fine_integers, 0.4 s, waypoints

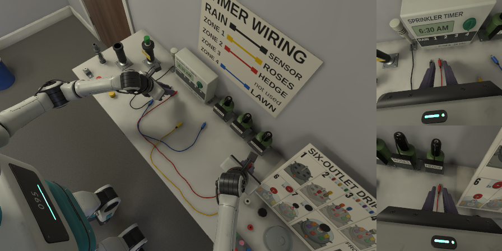R 686 -238 64, 60 3 -80, 5 -100 0, 23. L 659 227 65, 59 5 -80, 8 -100 0, 26. Base. Camera 369 -241 875, 28 31 -91, 77 -63 2
68644,-23844,6449,-29622,-734,-9896,2288,65863,22701,6456,-29588,-1165,-9732,2626,0,0,0

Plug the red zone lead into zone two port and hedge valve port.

70745,-23715,1835,-29629,-447,-10092,2288,67953,22746,1786,-29557,-1292,-9722,2326,-16,-6,-1
